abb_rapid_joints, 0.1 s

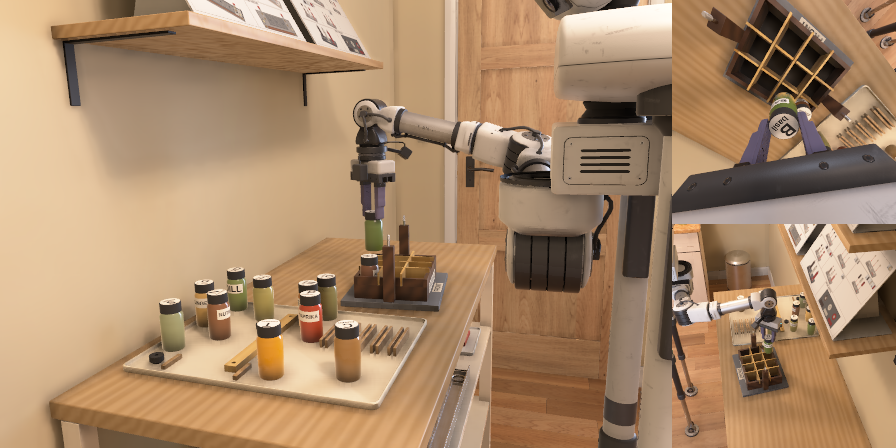R joints 90 105 -78 80 -76 104 -59, 615 -420 197, 0 1 -100, -80 61 0, 38. Torso joints 624. Base. Camera 249 817 422, 34 -92 -19, -94 -34 -4
MoveAbsJ [90.0,105.2,-78.2,79.9,-76.4,104.0,-59.5], vmax, fine, tool0;
g_MoveTo 37.8;
Set_torso [623.9];
Set_base [0.0,0.0,0.0];

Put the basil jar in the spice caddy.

MoveAbsJ [90.7,103.3,-79.4,81.9,-77.7,102.2,-58.9], vmax, fine, tool0;
g_MoveTo 27.8;
Set_base [0.0,0.1,0.0];
